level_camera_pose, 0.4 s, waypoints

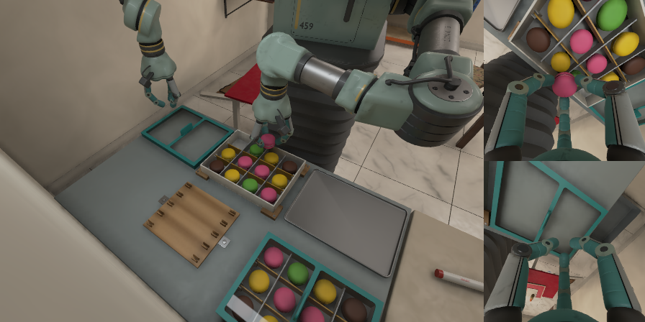R -234 433 627, 0 100 0, -80 0 60, 21, tips 0 -19 147, 16 9 146, -16 9 147. L 63 463 488, -1 100 6, -74 3 -67, 38, tips 0 27 147, 23 -13 147, -24 -13 147. Base. Camera 553, -2 75 66, 100 2 0
R442608407500600500420500560021t500500500i500500500m500500500 L516616372499600506426503433038t500500500i500500500m500500500 B500500500

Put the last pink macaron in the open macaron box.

R442608407500600500420500560022 L497620384498600508424504436023t500497499i496502498m503502499
